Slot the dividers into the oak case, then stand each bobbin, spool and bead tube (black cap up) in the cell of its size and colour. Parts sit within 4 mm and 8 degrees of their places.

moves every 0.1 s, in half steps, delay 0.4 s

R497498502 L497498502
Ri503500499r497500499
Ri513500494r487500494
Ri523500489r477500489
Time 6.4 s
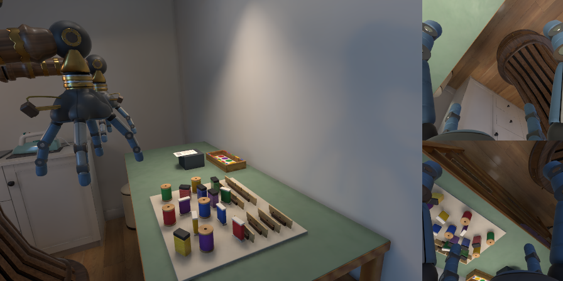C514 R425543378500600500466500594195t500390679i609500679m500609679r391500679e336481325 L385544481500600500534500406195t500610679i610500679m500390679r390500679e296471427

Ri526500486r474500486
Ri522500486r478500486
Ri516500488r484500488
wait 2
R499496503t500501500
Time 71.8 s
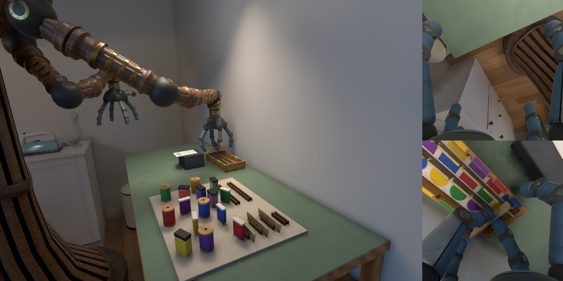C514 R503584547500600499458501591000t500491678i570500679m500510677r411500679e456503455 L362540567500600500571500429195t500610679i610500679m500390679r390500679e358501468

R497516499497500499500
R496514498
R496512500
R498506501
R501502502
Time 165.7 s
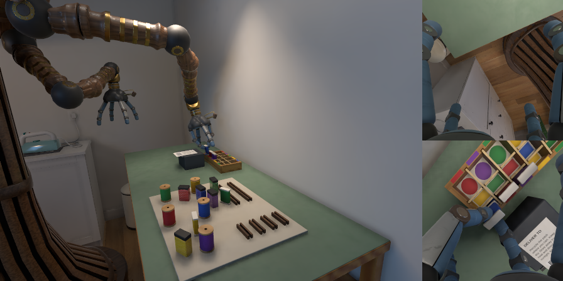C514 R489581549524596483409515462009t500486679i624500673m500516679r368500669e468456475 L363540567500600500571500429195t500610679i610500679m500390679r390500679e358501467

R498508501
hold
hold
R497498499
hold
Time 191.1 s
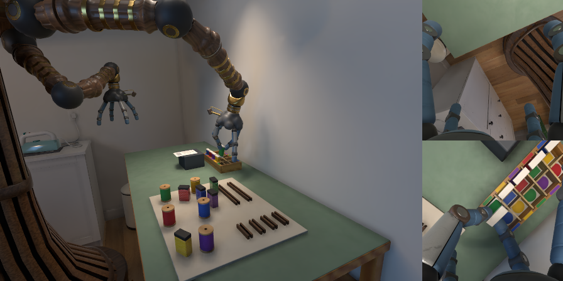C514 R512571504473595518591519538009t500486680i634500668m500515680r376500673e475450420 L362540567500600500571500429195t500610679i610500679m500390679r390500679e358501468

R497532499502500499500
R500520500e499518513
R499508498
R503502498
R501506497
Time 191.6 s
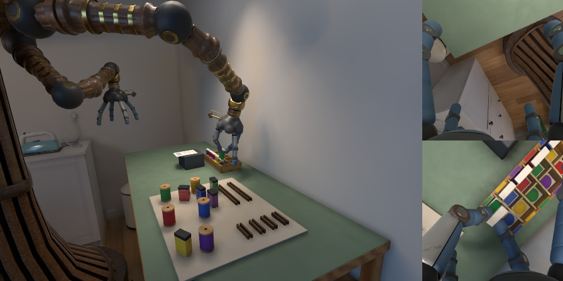C514 R512577504473594519591518538009t500486680i634500668m500515680r376500673e475457420 L363540567500600500571500429195t500610679i610500679m500390679r390500679e358501468

R497504499500500496500
R491504501500500488500
R484508501499500479500
R477512501500500474500e502478484
R480514499500500478500e498492482
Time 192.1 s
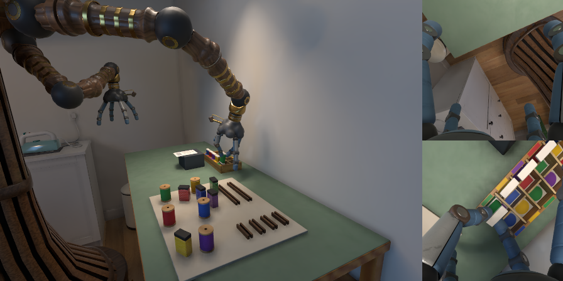C514 R513581504473594520591518538009t500486680i634500668m500515680r376500673e475458421 L362541567500600500571500429195t500610679i610500679m500390679r390500679e358501468

R486514500502500484500e498506489
R494512502e498514497
R496510500501500497500
hold
hold
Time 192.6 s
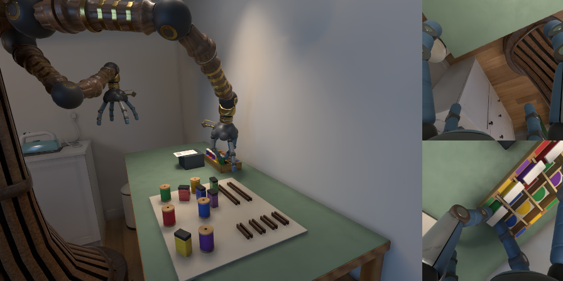C514 R510584504490598519593502538009t500486679i634500668m500515680r376500673e475453417 L362541567500600500571500429195t500610679i610500679m500390679r390500679e358501468

hold
hold
hold
Rt500503499m500495498
Rt500499500m500499500
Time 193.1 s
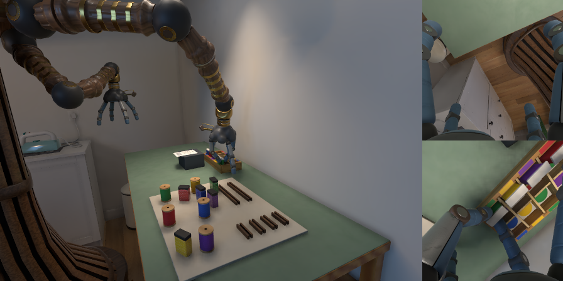C514 R509587504493598520593499538009t500486679i634500668m500515680r376500673e475454417 L363540567500600500571500429195t500610679i610500679m500390679r390500679e358501468

Rm500501500
Rt500498499m500502499
R497496499t500498499m500503499
Rt500497500m500503500
Rt500493500i505500496m500507500r491500494
Rt500488500i508500494m500511500r485500490
Rt500485499m500515499r484500489
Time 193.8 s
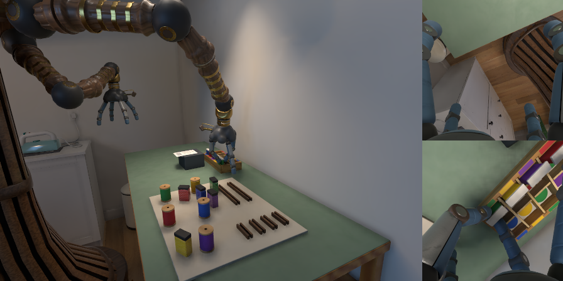C514 R509587504493598520593499538013t500484679i634500668m500517680r376500673e475454417 L363541567500600500571500429195t500610679i610500679m500390679r390500679e358501468

Ri507500494r487500490
Ri505500496r492500493
Rr494500495
Ri504500496
hold
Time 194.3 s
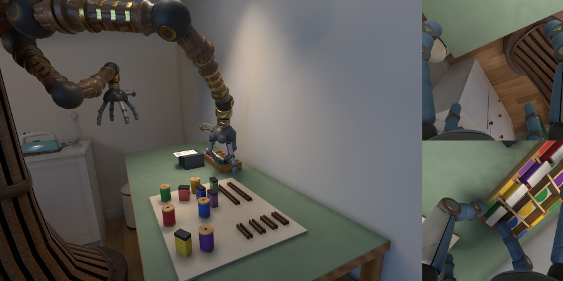C514 R510587504493598520593499538040t500469679i640500663m500529679r362500664e475454416 L363541567500600500571500429195t500610679i610500679m500390679r390500679e358501468

R498496501
R498494501
R496484500
R496470500
R497456499
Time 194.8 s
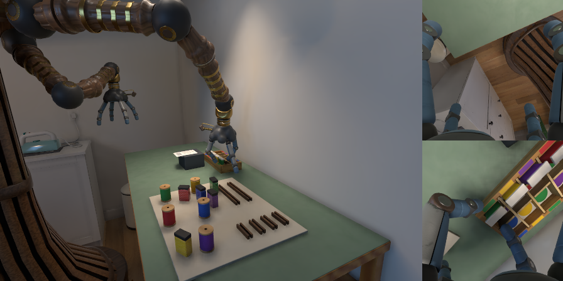C514 R509587504493598520593499538048t500466678i645500658m500534679r354500658e475454416 L363541567500600500571500429195t500610679i610500679m500390679r390500679e358501468

R497446499e502466496
R495440496
R490436492
R475444473497498499500
R454456447494494499500e489450457
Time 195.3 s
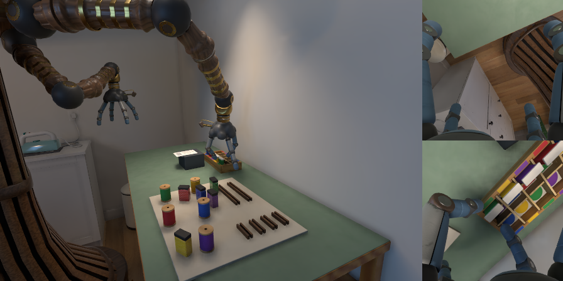C514 R510579504494598520593498538048t500466678i646500658m500534679r354500658e475447414 L363541567500600500571500429195t500610679i610500679m500390679r390500679e358501468

R436472427493492497500e485446450
R431486418493492497500
R429496415493492497500e475492428
R430498417493492497500
R428500418492492498500
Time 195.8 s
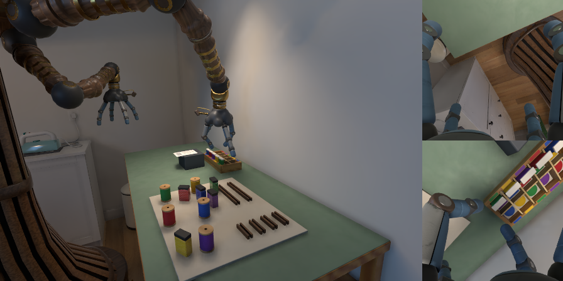C514 R504566497494598518592498540048t500466678i646500657m500534679r354500658e473435407 L363541567500600500571500429195t500610679i610500679m500390679r390500679e358501468

R428498418492492498500e467502431
R429498420492492498500e463506424
R430498417492492498500e465488439
R430498417492492498500e468480454
R430500417492494498500e466480455
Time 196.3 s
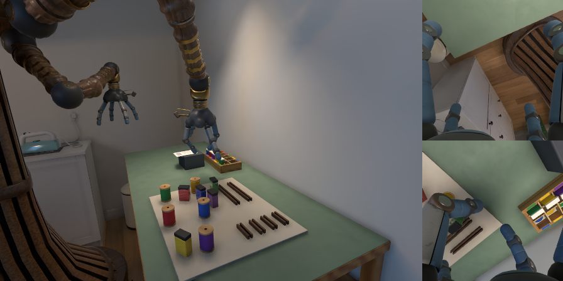C514 R486565474497599511588497547048t500466678i646500657m500534679r354500658e466427389 L363540567500600500571500429195t500610679i610500679m500390679r390500679e358501468

R431504418493494500500e465482453
R432512420493492500500e465492453
R442532435494492499500e474520464
R461556458494496499500e491548479
R481562479e504556495
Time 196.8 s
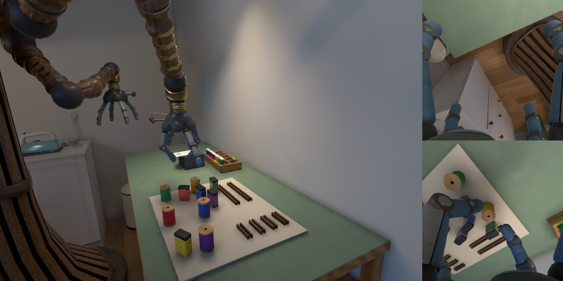C514 R465565448500600504584498554048t500466678i646500657m500534679r354500658e454423369 L362540567500600500571500429195t500610679i610500679m500390679r390500679e358501468

R494550494
R497530502
R496512500
hold
hold
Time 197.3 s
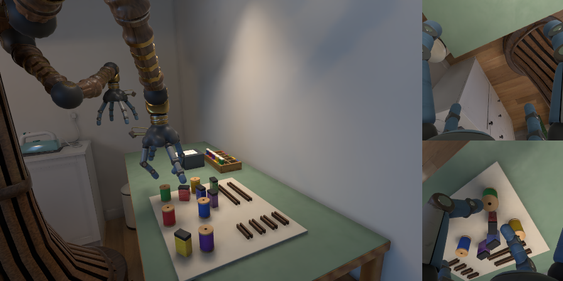C514 R455576435500600500582500557048t500466678i646500657m500534679r354500658e450431363 L362540567500600500571500429195t500610679i610500679m500390679r390500679e358501468

hold
R493508497
R491518494
R491522494
R493522497
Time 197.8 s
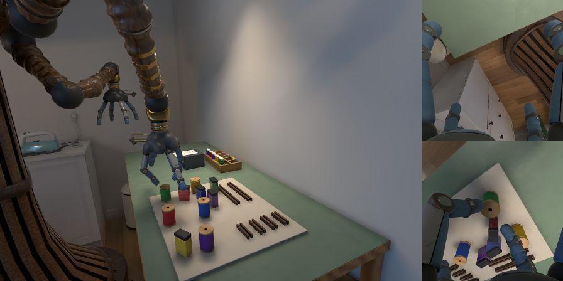C514 R455580435500600500582500557048t500466678i646500657m500534679r354500658e451435363 L362540567500600500571500429195t500610679i610500679m500390679r390500679e358501468

R496522500
R498518501
R498510501
R497502499
hold
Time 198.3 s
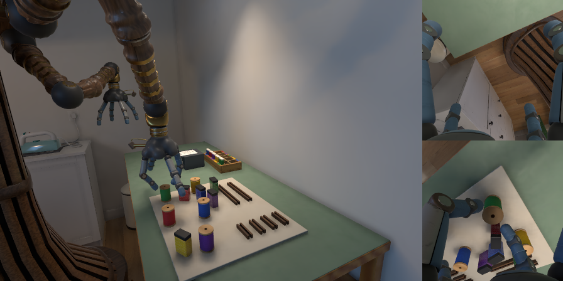C514 R454585434500600500582500557048t500466678i646500657m500534679r354500658e450440362 L363540567500600500571500429195t500610679i610500679m500390679r390500679e358501468

hold
Rt500502500m500497500
Rt500504500m500495500
Rm500495500
Rt500504501m500495500
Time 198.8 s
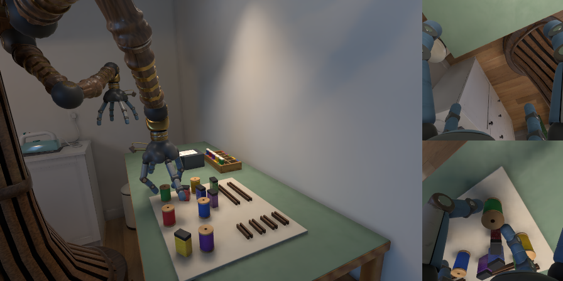C514 R454588434500600500582500557048t500466678i646500657m500534679r354500658e450442362 L363541567500600500571500429195t500610679i610500679m500390679r390500679e358501468

Rt500504501m500495500
Rt500505500m500495500
Rt500506500m500499500
Rt500503498i499500501m500495497
Rt500505497i494500505m500491496r504500504
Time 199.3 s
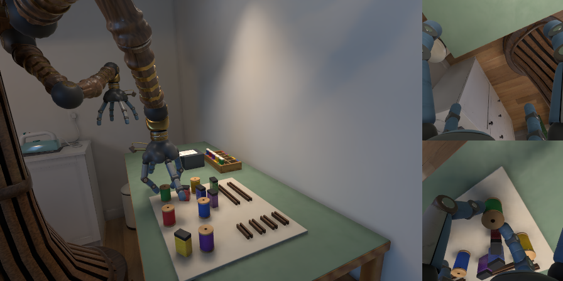C514 R454588434500600500582500557038t500470679i646500657m500529679r354500658e450442362 L363541567500600500571500429195t500610679i610500679m500390679r390500679e358501468

Ri492500506m500490495r507500506
R497496499t500506498i492500506r508500507
R497482499i492500506m500491497r507500506
R498468501i493500505m500492497r504500503
R497454502t500506497i493500505r503500502e502456503
R496446500i493500505e500448504
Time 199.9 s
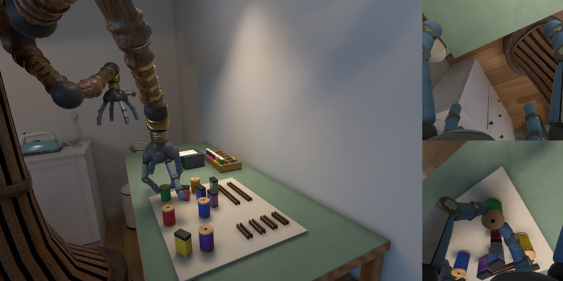C514 R454588434500600500582500557034t500473679i641500661m500527679r357500661e450442362 L363541567500600500571500429195t500610679i610500679m500390679r390500679e358501468

R496444500i493500504r503500502e498448504
R497444499i493500504r504500503
R500442500
R502442506
R515446526r500500499
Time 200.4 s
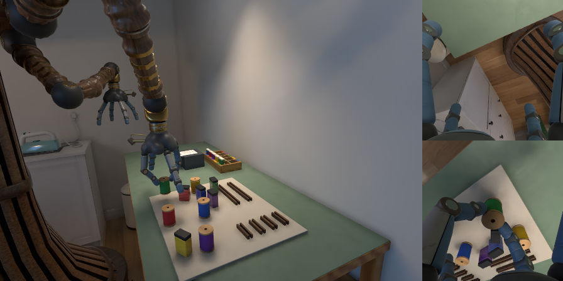C514 R454577434500600500582500557034t500473679i630500670m500527679r366500667e450431362 L362541567500600500571500429195t500610679i610500679m500390679r390500679e358501468

R529454553502498499500
R542470573e526518526
R549486583504500500500r505500503e532538532
R551496583r507500504
R551498583503498498500
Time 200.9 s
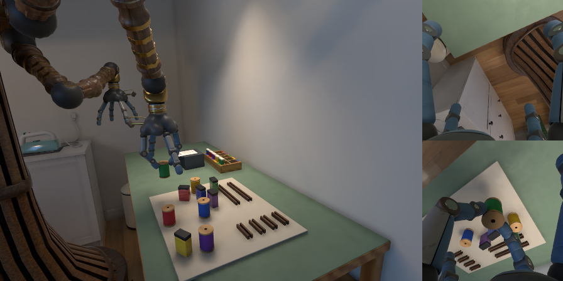C514 R455563437500600500582500557034t500473679i624500672m500527679r370500670e449419364 L362540567500600500571500429195t500610679i610500679m500390679r390500679e358501468

R551498586503498498500
R551496586505500497500e538524563
R551496586e537520564
R550498585502498496500e535520565
R550498585503498498500e532524568
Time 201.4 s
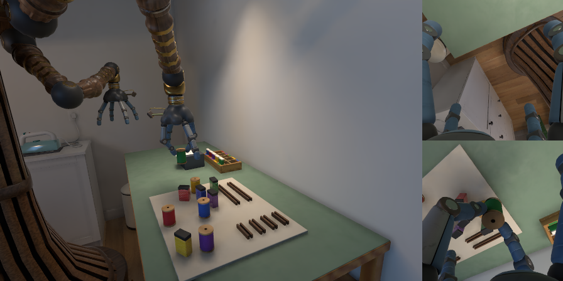C514 R471560461501600503581498558034t500473679i624500673m500527679r375500673e461426379 L363541567500600500571500429195t500610679i610500679m500390679r390500679e358501468

R551498586505498497500e528526565 L497500499
R552496585e525526565
R551496583503500498500e523526569
R550498585505500497500e520526568
R550498585e518528572
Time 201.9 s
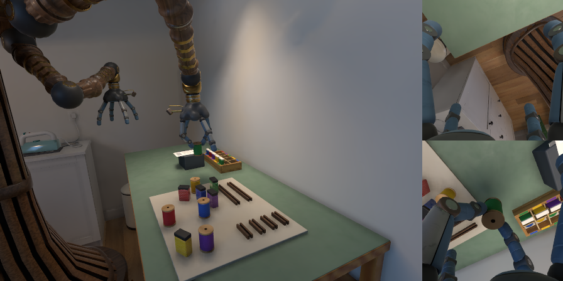C514 R484560483502600505581496559034t500473679i624500673m500527679r376500673e469431394 L363541567500600500571500429195t500610679i610500679m500390679r390500679e358501468

R551496586504498495500e515530571
R551498586e511532572
R550502585503500498500e508534576
R549508580505500497500e505536575
R538526563e502544570
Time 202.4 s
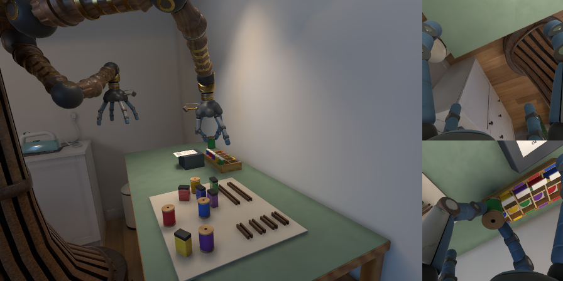C514 R499559507503600508581493559034t500473679i624500673m500527679r376500673e475437413 L363540567500600500571500429195t500610679i610500679m500390679r390500679e358501468

R526542545e498550556
R512544523e496542534
R502536506e496532517
R498516497e498518504
R495504496e498508501
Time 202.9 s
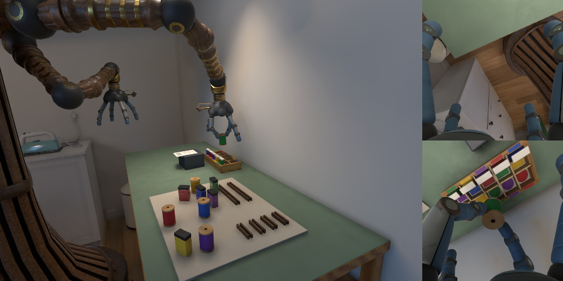C514 R513563529504599511580491559034t500473679i624500673m500527679r376500673e477446434 L363541567500600500571500429195t500610679i610500679m500390679r390500679e358501468

hold
hold
R496514500501500497500
R496530498
R496536498502500499500
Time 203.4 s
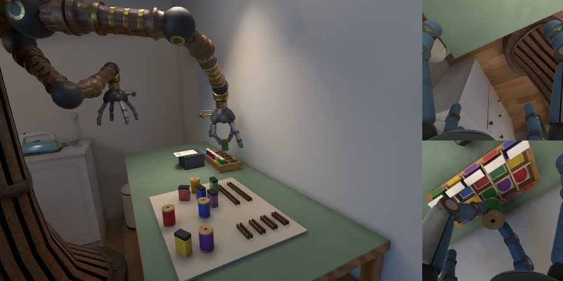C514 R515571532505599511580490559034t500473679i624500673m500527679r376500673e476452438 L363540567500600500571500429195t500610679i610500679m500390679r390500679e358501468

R497532499
R496522498
R495508496
R494502494
R494504494e501504509
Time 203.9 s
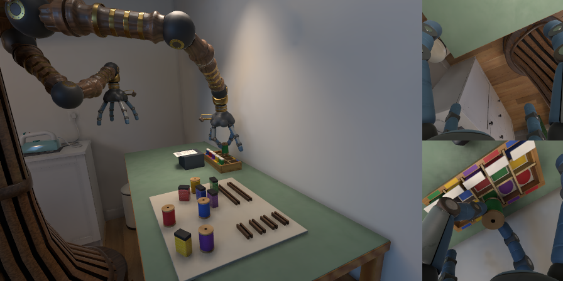C514 R514577532506599512580488559034t500473679i624500673m500527679r376500673e475458439 L363541567500600500571500429195t500610679i610500679m500390679r390500679e358501468

R497506499498500501500
R499506506495500503500
R502508511489500505500t500505498m499491496
R503512512484500505500
R499514510486500504500
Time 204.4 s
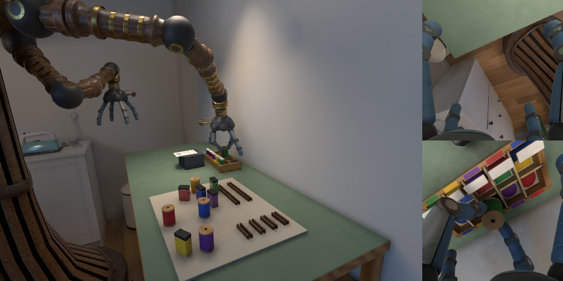C514 R514581531506599512580488559034t500473679i624500673m500527679r376500673e475459439 L363541567500600500571500429195t500610679i610500679m500390679r390500679e358501468

R499514506491500504500
R498512501496500500500
R497508499
R497502499
hold
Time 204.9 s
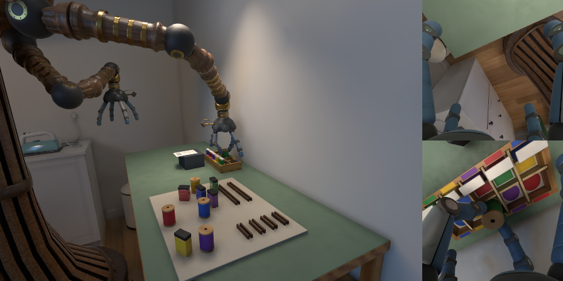C514 R515584533501600502580498560034t500473679i624500673m499527679r376500673e474462449 L363541567500600500571500429195t500610679i610500679m500390679r390500679e358501468

R498498501
hold
Rt500504498m500493497
R497496499t500501499m500498499
R497494499t500499500m500501500
